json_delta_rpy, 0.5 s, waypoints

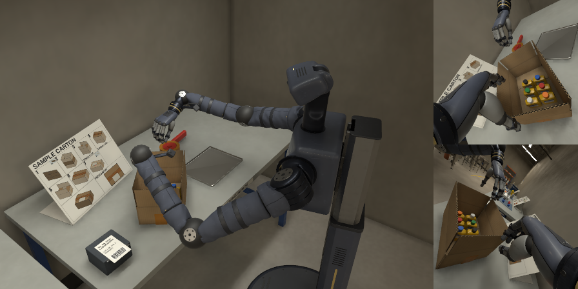R 704 -138 223, 9 36 -93, 23 90 37, 11, tips 15 34 124, 21 60 125, 4 60 125, -13 60 122, -28 62 109. L 628 129 230, 6 -9 -99, -57 81 -11, 96, tips 15 12 123, 21 -106 124, 4 -107 125, -13 -107 122, -28 -103 103. Base. Camera -32 1081 1088, 31 -78 -54, -94 -35 -2

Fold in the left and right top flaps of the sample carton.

{"right": {"position": {"x": -17.2, "y": 42.2, "z": -56.7}, "rotation": {"roll": 0.0, "pitch": 0.1, "yaw": 0.0}, "grip": 0.12, "thumb": {"thumb_x": 0.1, "thumb_y": -0.3, "thumb_z": 0.1}, "index": {"index_x": 0.0, "index_y": -0.1, "index_z": 0.0}, "middle": {"middle_x": 0.0, "middle_y": -0.5, "middle_z": -0.2}, "ring": {"ring_x": 0.0, "ring_y": -0.1, "ring_z": 0.0}, "little": {"little_x": 0.0, "little_y": -0.1, "little_z": 0.0}}, "left": {"position": {"x": 15.0, "y": -39.4, "z": -52.1}, "rotation": {"roll": 0.1, "pitch": 0.1, "yaw": 0.0}, "thumb": {"thumb_x": 0.0, "thumb_y": 0.1, "thumb_z": 0.0}, "index": {"index_x": 0.0, "index_y": -0.2, "index_z": -0.1}, "middle": {"middle_x": 0.1, "middle_y": 0.9, "middle_z": -0.8}, "ring": {"ring_x": 0.0, "ring_y": -0.2, "ring_z": 0.0}, "little": {"little_x": 0.4, "little_y": -1.1, "little_z": -0.4}}}
